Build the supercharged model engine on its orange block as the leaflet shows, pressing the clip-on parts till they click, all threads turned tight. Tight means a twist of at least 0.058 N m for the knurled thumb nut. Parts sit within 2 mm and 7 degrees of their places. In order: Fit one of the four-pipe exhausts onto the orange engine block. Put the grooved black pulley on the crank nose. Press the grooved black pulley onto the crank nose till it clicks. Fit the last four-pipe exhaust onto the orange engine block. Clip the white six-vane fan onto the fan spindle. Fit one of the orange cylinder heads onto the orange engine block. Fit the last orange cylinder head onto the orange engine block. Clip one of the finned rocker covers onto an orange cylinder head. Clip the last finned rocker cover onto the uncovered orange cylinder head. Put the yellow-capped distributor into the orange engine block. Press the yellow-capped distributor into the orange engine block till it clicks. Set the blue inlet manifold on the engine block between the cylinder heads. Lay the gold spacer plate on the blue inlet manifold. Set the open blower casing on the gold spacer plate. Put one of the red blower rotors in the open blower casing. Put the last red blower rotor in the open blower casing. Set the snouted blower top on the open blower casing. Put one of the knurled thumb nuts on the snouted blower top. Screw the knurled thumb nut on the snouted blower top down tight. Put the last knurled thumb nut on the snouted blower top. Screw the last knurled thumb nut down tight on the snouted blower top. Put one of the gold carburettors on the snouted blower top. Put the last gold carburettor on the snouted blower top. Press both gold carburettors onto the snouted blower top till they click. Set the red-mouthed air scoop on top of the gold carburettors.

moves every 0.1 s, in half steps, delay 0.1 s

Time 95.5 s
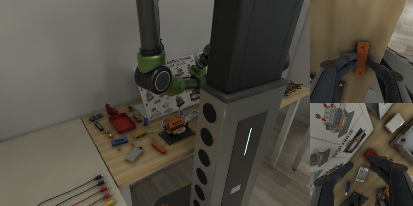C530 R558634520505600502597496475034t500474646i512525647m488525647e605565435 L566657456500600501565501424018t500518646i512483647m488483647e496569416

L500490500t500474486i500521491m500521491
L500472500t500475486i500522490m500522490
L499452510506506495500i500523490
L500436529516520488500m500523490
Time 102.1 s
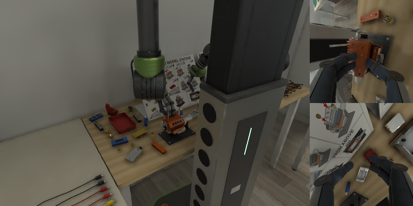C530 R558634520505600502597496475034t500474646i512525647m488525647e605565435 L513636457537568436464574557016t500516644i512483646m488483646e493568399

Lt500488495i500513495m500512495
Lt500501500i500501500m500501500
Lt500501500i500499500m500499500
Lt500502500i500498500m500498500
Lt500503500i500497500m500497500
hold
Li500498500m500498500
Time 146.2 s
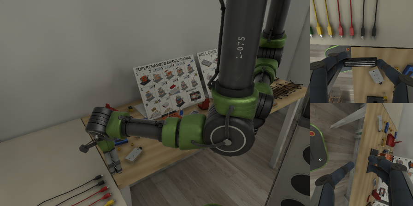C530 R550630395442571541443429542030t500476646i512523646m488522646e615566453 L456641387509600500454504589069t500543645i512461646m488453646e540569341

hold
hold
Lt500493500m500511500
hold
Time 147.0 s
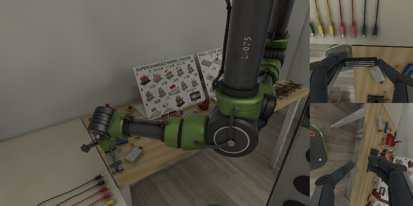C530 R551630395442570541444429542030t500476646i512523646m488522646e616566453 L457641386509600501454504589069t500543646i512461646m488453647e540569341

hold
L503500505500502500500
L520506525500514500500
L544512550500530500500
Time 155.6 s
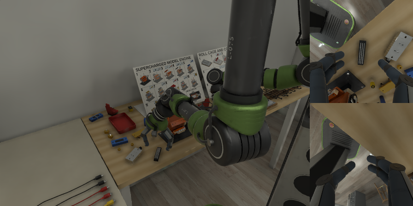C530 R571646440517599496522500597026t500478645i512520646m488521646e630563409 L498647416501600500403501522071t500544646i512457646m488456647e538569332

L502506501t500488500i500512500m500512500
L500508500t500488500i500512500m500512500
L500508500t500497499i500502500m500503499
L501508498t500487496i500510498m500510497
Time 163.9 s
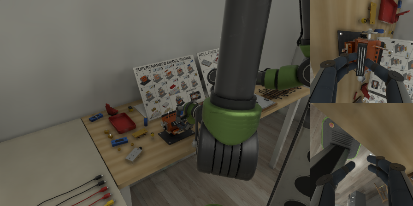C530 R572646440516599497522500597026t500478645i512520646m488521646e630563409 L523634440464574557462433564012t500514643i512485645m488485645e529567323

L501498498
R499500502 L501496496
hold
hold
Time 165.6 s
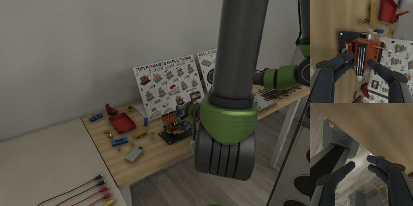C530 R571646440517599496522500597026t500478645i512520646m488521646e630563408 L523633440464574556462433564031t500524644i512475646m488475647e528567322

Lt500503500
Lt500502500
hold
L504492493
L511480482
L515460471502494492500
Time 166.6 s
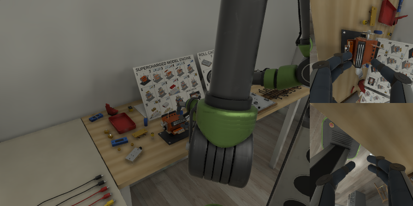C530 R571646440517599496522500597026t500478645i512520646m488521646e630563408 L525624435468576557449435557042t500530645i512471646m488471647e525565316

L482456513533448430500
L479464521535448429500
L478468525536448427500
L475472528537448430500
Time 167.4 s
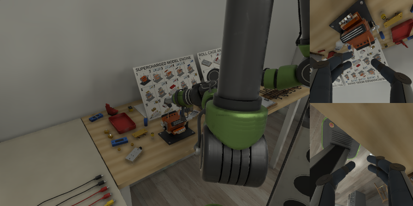C530 R571646440517599496522500597026t500478645i512520646m488521646e630563408 L520614441487569572402481501042t500530645i512471646m488471647e530566317

L454478535544444436500
L448482535544442436500
L440482533545440438500
L435486529545440438500
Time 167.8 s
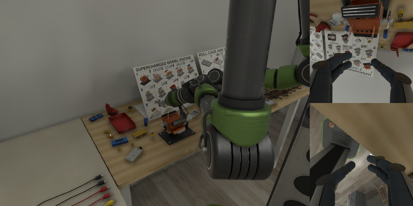C530 R571646440517599496522500597026t500478645i512520646m488521646e630563408 L513611447487555583406519472042t500530645i512471646m488471647e534567320

L428488525547440441500
L423492519546438443500
L418496516545436445500
R488494507502502499500 L414500510545434445500
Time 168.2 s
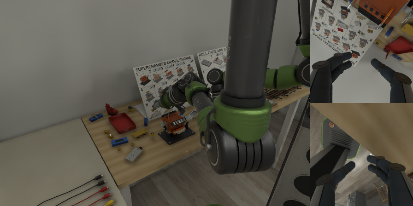C530 R571646440517599496522500597026t500478645i512520646m488521646e630563408 L502608452475540588431556455042t500530645i512471646m488471647e536568325

R466484523507504498500 L411504505545434446500
R440462543513508498500 L409510498545432446500
R421436562519512499500 L407514491544432448500
R410412574525516499500 L405520485544430450500
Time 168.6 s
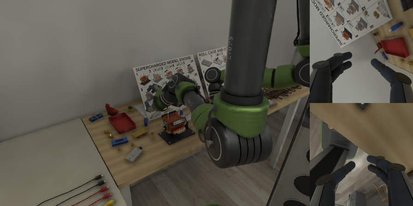C530 R568644443517598499524497597026t500478645i512520646m488521646e628564411 L488609453454529584468583454042t500530645i512471646m488471647e537569330

R403398582529520500500 L406522479542430450500
R398398585529522500500 L408528473542428450500
R389404586527524502500 L410532467541428452500
R378422583522522502500 L413538462541426452500
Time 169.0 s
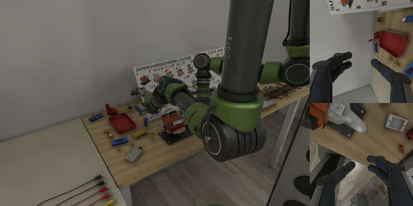C530 R553630455518598511533484593026t500478645i512520646m488521646e621567418 L473612450433527569507595470042t500530645i512471646m488471647e537569336

R363442577518518503500 L417542457541426454500
R350470562 L424546455539424453500
R340496543503502503500 L429548452539424453500
R339522515495494503500 L436550448539424453500
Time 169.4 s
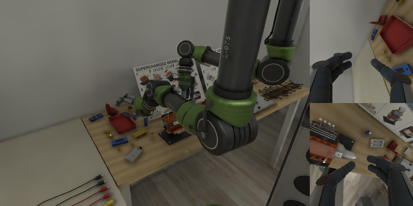C530 R533620468519596519542475587026t500478645i512520646m488521646e604569429 L459618444417533545538593500042t500530645i512471646m488471647e535569342

R343544487487486502500 L440552447538424455500
R357560456480482503500 L447554445536424454500
R373574427474478503500 L453554447536422454500
R397580405472478502500 L461554447536422454500
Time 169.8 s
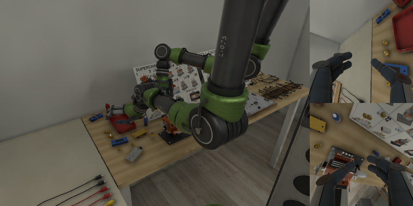C530 R508625469518597515538479590026t500478645i512520646m488521646e584567439 L449627436414548519552578537042t500530645i512471646m488471647e533569346

R420584389470478502500 L469554449536422454500
R444582386473480500500 L474552453536422454500
R466576394477484501500 L479548456536422454500
R484560418483490501500 L484544462536424454500
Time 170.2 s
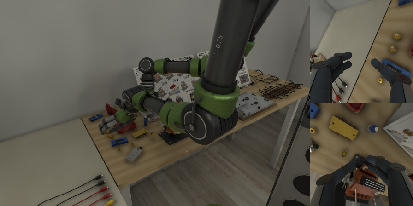C530 R494638454517598503528492596026t500478645i512520646m488521646e569562442 L444636427426567496545555570042t500530645i512471646m488471647e529569350

R496538449 L489540468535424452500
R501518475493498502500 L493534473535424452500
L495528480535424452500
R503502497 L498522487537424452500
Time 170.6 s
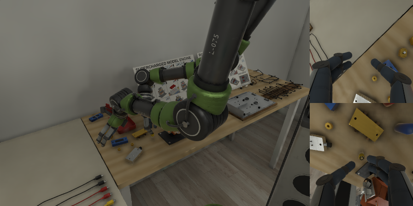C530 R491645443517598497523499597026t500478645i512520646m488521646e564561441 L442643421449585484522530593042t500530645i512471646m488471647e524568354

L498514493537426452500
L497504497539426451500
L495494503539428451500
L496490505533440458500
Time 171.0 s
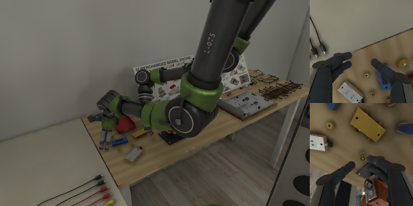C530 R491646443517599496523500597026t500478645i512520646m488521646e564561441 L442647420479597488488510599042t500530645i512471646m488471647e520567356

L496490505522460473500
hold
L502498501504492495500
hold
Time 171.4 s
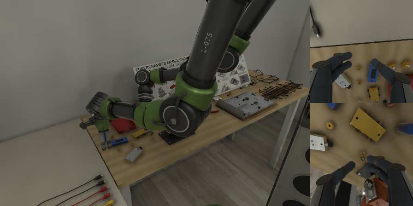C530 R491646443517599496523500597026t500478645i512520646m488521646e564561441 L441646421499600500463500593042t500530645i512471646m488471647e517567356

hold
hold
R502520501
R503540503501500498500
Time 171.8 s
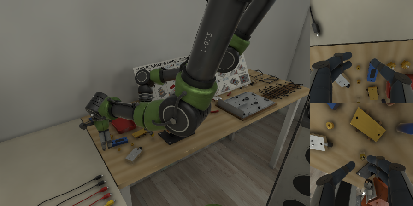C530 R491646443517599496523500597026t500478645i512520646m488521646e564561441 L442646421500600500462500593042t500530645i512471646m488471647e516567356

R503554503
R504552501
R502542501
R504532499
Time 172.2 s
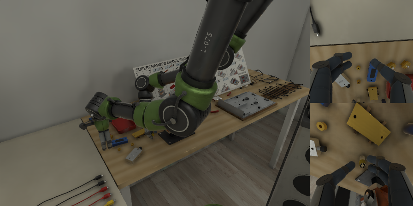C530 R491654443518598496523500597026t500478645i512520646m488521646e560558442 L441646421500600500462500593042t500530645i512471646m488471647e516567356

hold
hold
R502502501
Ri500501500
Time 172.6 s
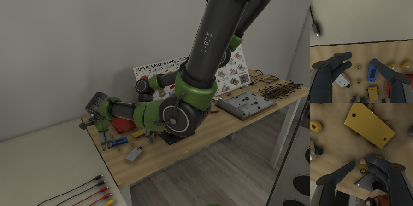C530 R492657443518598496523500597026t500478645i512520646m488521646e557557443 L441646421500600500462500593042t500530645i512471646m488471647e516567356

hold
Ri500501501
Rt500504500i500498501m500497500
Rt500505500i500497501m500496500
Rt500505500i500496500m500496500
Rt500505500i500496500m500496500
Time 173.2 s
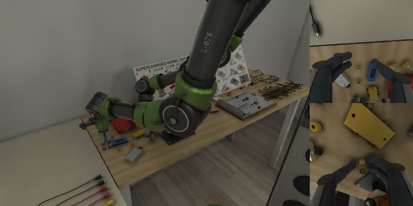C530 R491657444517598496523499597021t500481645i512519646m488519646e557557443 L442646421500600500462500593042t500530645i512471646m488471647e516567356

Rt500505500i500495500m500496500
Rt500505500m500496500
Rt500505500i500496500m500496500
Rt500505500i500496500m500496500
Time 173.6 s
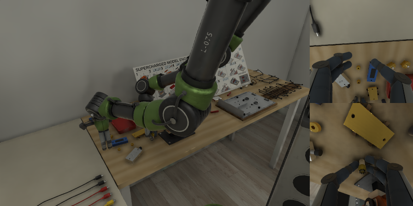C530 R491657444517598496523499597012t500487645i512516646m488515646e557557443 L441646421500600500462500593042t500530645i512471646m488471647e516567356

Rt500505500i500496500m500496500
Rt500500499i500496500m500501500
Rt500499500i500496501m500501500
Ri500496500
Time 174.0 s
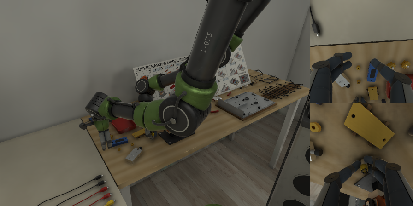C530 R491657444517598496523499597005t500491646i512513646m488512647e557557443 L441646421500600500462500593042t500530645i512471646m488471647e516567356

Ri500495500
Ri500494500
hold
Rt500503498i500499499m500498499
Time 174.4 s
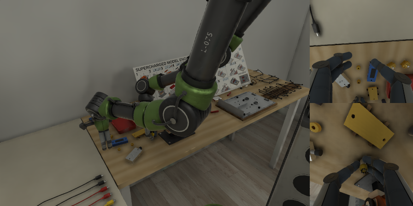C530 R491657444517598496523499597006t500489646i512510647m488513647e557557443 L442646421500600500462500593042t500530645i512471646m488471647e516567356

Rt500505498i500498499m500496499 L505498504
L519498527
R503498497i500498499 L539498553
R503484497 L553498574
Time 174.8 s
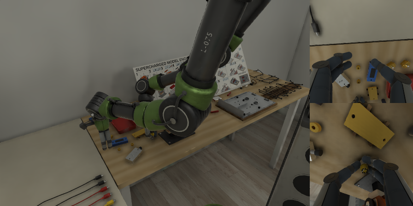C530 R491657444517598496523499597003t500491645i512510646m488512646e557557443 L442646422500600500462500593042t500530645i512471646m488471647e516567356

R502464499499498502500i500497499 L559498578
R501436504504490507500 L545498559
R499420510510480515500
R495426517517462526500
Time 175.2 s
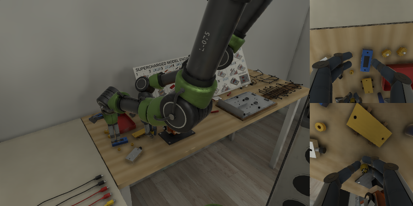C530 R491653444516599497522500598003t500491645i512510646m488512646e561559442 L450646433500600500462500593042t500530645i512471646m488471647e517566359

R489442524525446536500
R483458528529434544500
R479466529533428545500
R477468529533426545500
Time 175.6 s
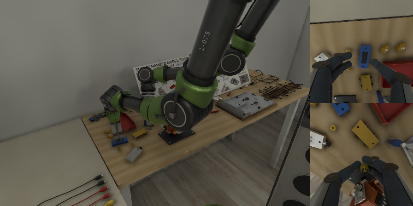C530 R489643447499600509499491600003t500491645i512510646m488512646e571563438 L451646434500600500462500593042t500530645i512471646m488471647e518566360

R478466525533424543500
R482462520532422541500i500498499m500498499
R483458514533420537500t500502499
R490454507534420535500
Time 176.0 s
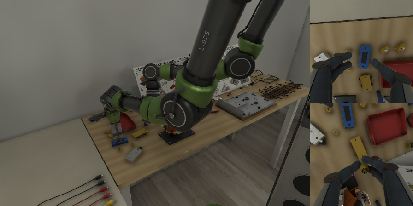C530 R485638452470593520465470589003t500491645i512510646m488512646e579566436 L451646434500600500462500593042t500530645i512471646m488471647e517566360

R493450502534418533500
R499446498535418529500
R504444495536416527500
R513444491537416523500
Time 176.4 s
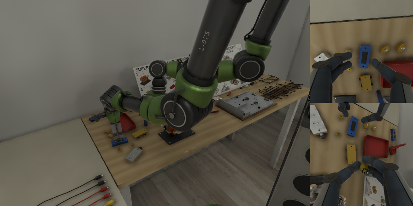C530 R482630453445582517440448560003t500491645i512510646m488512646e586568434 L451646434500600500462500593042t500530645i512471646m488471647e517566360

R520444487536416521500
R528444483537416517500
R535444481537416515500
R545446482538414511500
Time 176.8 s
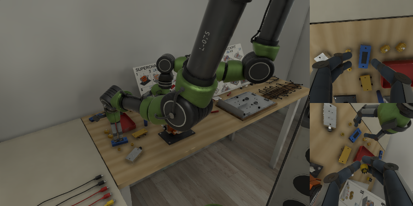C530 R484621451431573503429432519003t500491645i512510646m488512646e594569432 L451646434500600500462500593042t500530645i512471646m488471647e517566360

R551448482539414509500
R561450483540414505500
R568454482541416502500
R575456486540416499500t500503499
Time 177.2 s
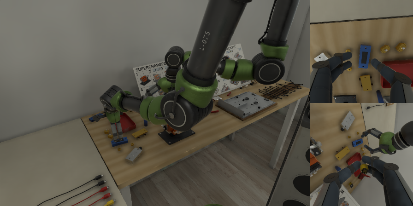C530 R491613448430570486435429472003t500491645i512510646m488512646e603569430 L451646434500600500462500593042t500530645i512471646m488471647e517566360

R579460488541416495500m500497499
R585464494542416493500
R588468497542416491500
R591474502543416490500
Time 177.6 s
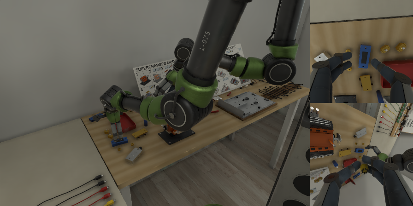C530 R503607446440575472456440433003t500491645i512510646m488512646e611569428 L451646434500600500462500593042t500530645i512471646m488471647e517566360

R592478506543418488500
R590486512544418486500
R586494519544418484500
R578506525545418482500
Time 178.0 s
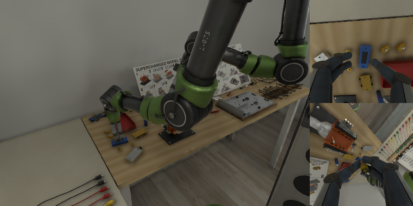C530 R517604446459585468489460409003t500491645i512510646m488512646e619568425 L451646434500600500462500593042t500530645i512471646m488471647e517566360

R568520532547420482500
R551550538548422485500
R534576541547426489500
R512600537539442495500
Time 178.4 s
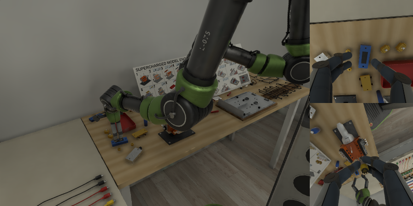C530 R528606451480595476527482405003t500491645i512510646m488512646e626566423 L451646434500600500462500593042t500530645i512471646m488471647e517566360

R498610529529460500500
R491602516518478503500
R491584508509490505500
R496554501
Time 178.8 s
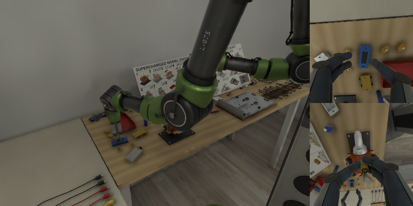C530 R530622457487599489551498414003t500491645i512510646m488512646e629566422 L451646434500600500462500593042t500530645i512471646m488471647e517566360

hold
R501512498 L502498499
hold
hold
